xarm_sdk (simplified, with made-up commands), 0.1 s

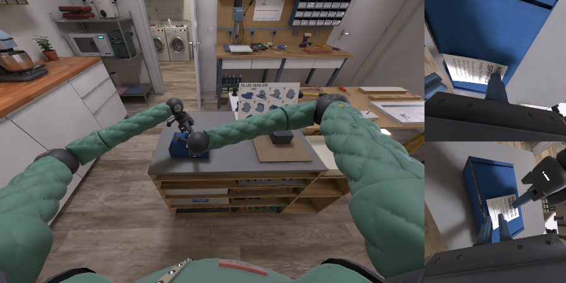R 673 86 870, 64 21 -74, 77 -6 64, 15. L 780 95 848, -3 -38 -93, 100 -8 0, 0. Base. Camera 146 0 1429, 70 -2 -71, -3 -100 0
right.set_servo_cartesian([672.8, 86.2, 870.4, 139.3, -11.5, 95.0])
right.set_gripper_position(114)
left.set_servo_cartesian([780.1, 94.7, 848.3, 179.7, 22.1, 85.0])
left.set_gripper_position(0)
base.move(0.0, 0.0, 0.0)

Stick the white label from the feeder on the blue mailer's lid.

right.set_servo_cartesian([642.2, 58.9, 893.8, 139.2, -11.5, 94.9])
right.set_gripper_position(277)
left.set_servo_cartesian([766.0, 95.5, 854.7, 179.8, 22.1, 85.0])
left.set_gripper_position(1)
base.move(0.1, 0.0, 0.0)
